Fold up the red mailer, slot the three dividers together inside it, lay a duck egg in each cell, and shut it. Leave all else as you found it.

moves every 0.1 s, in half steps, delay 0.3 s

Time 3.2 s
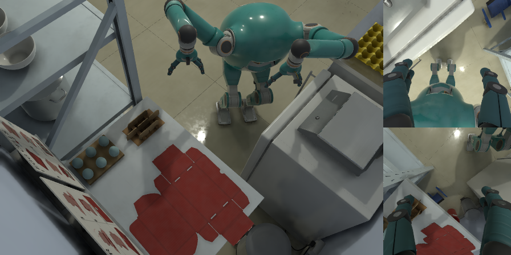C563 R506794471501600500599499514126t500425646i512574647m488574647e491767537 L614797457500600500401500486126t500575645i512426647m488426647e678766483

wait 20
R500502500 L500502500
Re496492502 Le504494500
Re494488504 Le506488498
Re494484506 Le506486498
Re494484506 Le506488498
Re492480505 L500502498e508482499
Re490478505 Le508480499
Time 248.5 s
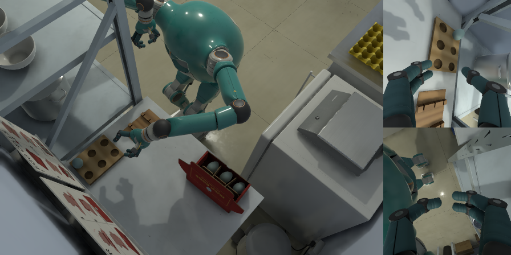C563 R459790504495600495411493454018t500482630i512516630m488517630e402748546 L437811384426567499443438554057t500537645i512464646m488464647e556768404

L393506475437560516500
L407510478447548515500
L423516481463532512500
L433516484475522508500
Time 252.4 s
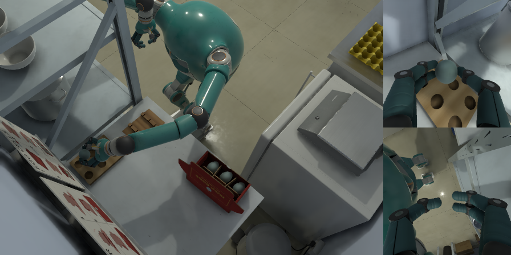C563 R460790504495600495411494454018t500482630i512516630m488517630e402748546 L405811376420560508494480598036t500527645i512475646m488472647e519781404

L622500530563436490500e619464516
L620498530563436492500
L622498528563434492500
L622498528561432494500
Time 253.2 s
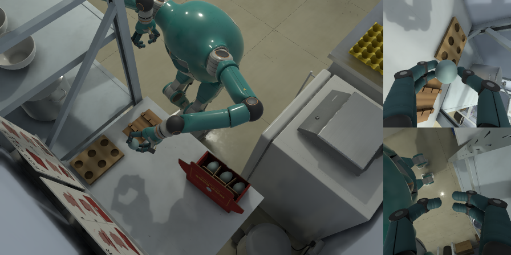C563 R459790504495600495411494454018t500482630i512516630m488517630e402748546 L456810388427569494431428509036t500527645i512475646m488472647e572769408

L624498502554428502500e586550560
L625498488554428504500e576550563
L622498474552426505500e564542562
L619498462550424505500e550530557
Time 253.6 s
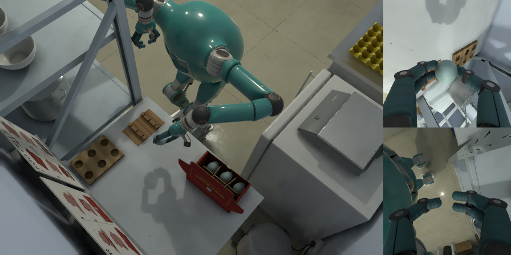C563 R459790504495600495411494454018t500482630i512516630m488517630e402748546 L483810392432573487444438445036t500527645i512475646m488472647e594778419

L610496443550424507500e535516544
L601498426548424509500e522506530
L590496416543428511500e507492513
L582498407539432513500e498486500
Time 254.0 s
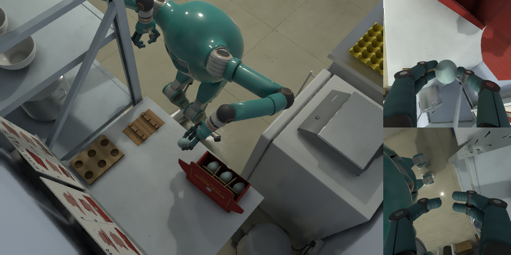C563 R460790504495600495411494454018t500482630i512516630m488517630e402748546 L509809387438576480489466407036t500527645i512475646m488472647e609787433

L577502401526454508500e489488485
L569510396510480503500e482488475
L546524415e480492473
L516532443e483496479
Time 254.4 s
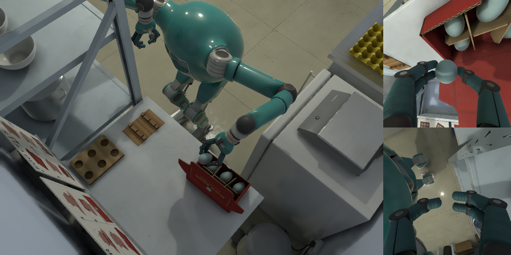C563 R459790504495600495411494454018t500482630i512516630m488517630e402748546 L530809369444579474542499409036t500527645i512475646m488472647e611787436

L498522472
L497508490
hold
hold
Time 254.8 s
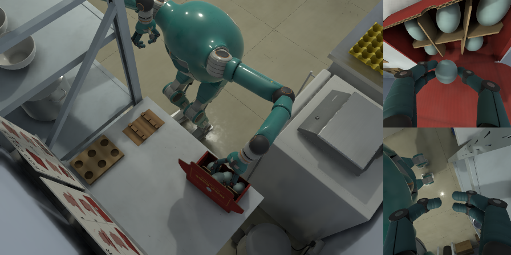C563 R460790504495600495411494454018t500482630i512516630m488517630e402748546 L540814352446579473550505413036t500527645i512475646m488472647e607785431

hold
hold
L500500502
L498500502
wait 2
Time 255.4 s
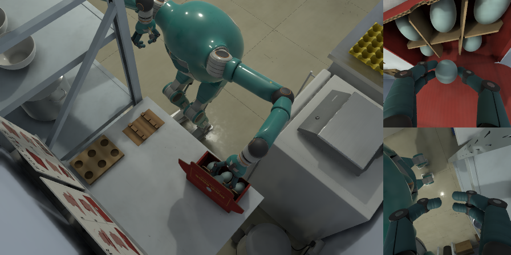C563 R459790504495600495411494454018t500482630i512516630m488517630e402748546 L540815350446579472550504413036t500527645i512475646m488472647e606785430

L500514500
L500528500
L502536500502502500500
L500536500
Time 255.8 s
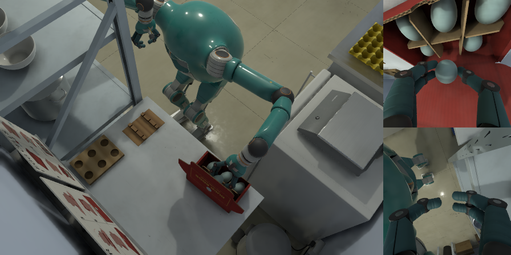C563 R459790504495600495411494454018t500482630i512516630m488517630e402748546 L539815350446579472550504413036t500527645i512475646m488472647e607785430

L500530498500500500500
L500522500
hold
L502506502
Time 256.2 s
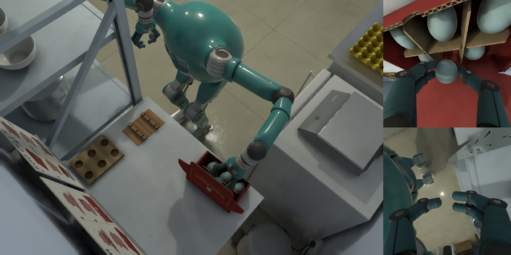C563 R459790504495600495411494454018t500482630i512516630m488517630e402748546 L539822350446580474549505413036t500527645i512475646m488472647e607785431

hold
hold
L500506500
hold
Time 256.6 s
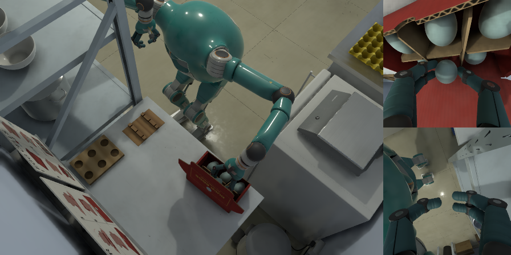C563 R459790504495600495411494454018t500482630i512516630m488517630e402748546 L539824350445579473549504413036t500526645i512475646m488472647e607785431

Lt500495499i500503499m500505499
Lt500501500i500499500m500499500
Lt500502500i500498500m500498500
Lt500503500i500497500m500497500
Li500498500
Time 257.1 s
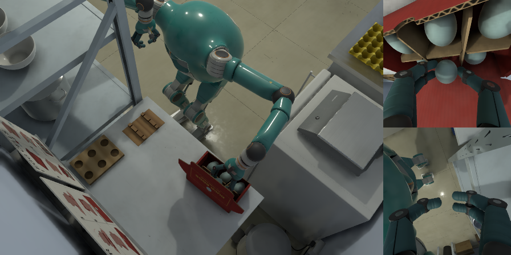C563 R459790504495600495411494454018t500482630i512516630m488517630e402748546 L539824350446579472549503413037t500527645i512474646m488471647e607785431

Lm500499500
Lm500501500
Lt500502501
hold
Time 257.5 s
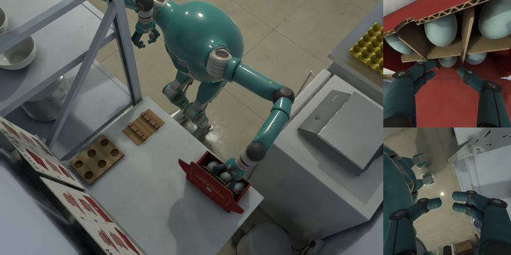C563 R459790504495600495411494454018t500482630i512516630m488517630e402748546 L539824350446579472549503413042t500528645i512471646m488468647e607785431

Lt500503501
Lt500501501m500502500
L502492500t500492500i500509500m500510499e498508496
L506472500t500489500i500512500m500513499
L516458503509496485500t500488500i500512500m500513500
L534462508525492462500t500498500i500501500m500501500
